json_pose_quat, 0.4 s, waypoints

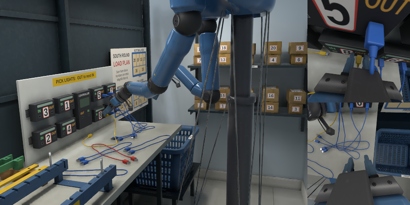R 400 -300 186, 49 13 -86, 25 -97 0, 34. L 662 -152 108, 73 -1 -68, -1 -100 0, 28. Base. Camera -189 1410 495, 33 -93 -19, -94 -33 -3
{"right": {"position": [0.400, -0.300, 0.186], "rotation": [0.034, -0.958, -0.124, -0.258], "gripper": 0.034}, "left": {"position": [0.662, -0.152, 0.108], "rotation": [0.002, 0.918, -0.002, 0.397], "gripper": 0.028}, "base": [0.000, 0.000, 0.000]}

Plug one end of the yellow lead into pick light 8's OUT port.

{"right": {"rotation": [0.033, -0.958, -0.122, -0.258]}, "left": {"position": [0.653, -0.153, 0.106], "rotation": [0.005, 0.918, -0.001, 0.396]}, "base": [0.001, 0.000, 0.000]}
